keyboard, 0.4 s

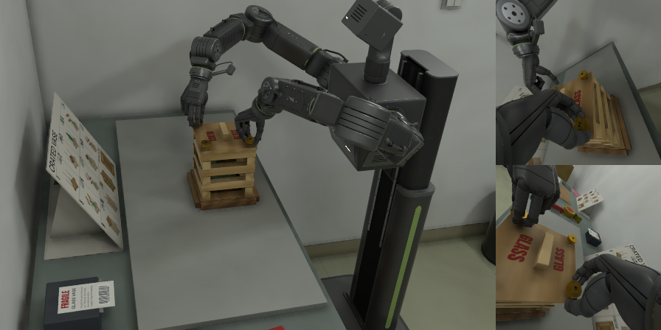R -104 729 1396, 0 100 3, -28 3 -96, 32, tips 12 17 105, 20 62 106, 5 62 105, -8 34 55, -18 33 49. L 46 732 1306, 1 100 -2, 69 -2 -72, 20, tips 13 -23 105, 20 -55 106, 5 -56 105, -8 -34 50, -18 -33 46. Base. Camera 1788, 3 53 85, 100 -5 0

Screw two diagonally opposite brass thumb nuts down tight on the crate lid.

R> f4 q30 x1 little 0 0 1 L> r1 e43 x15 thumb 0 -1 0 ring -1 0 -2 little 0 0 -1
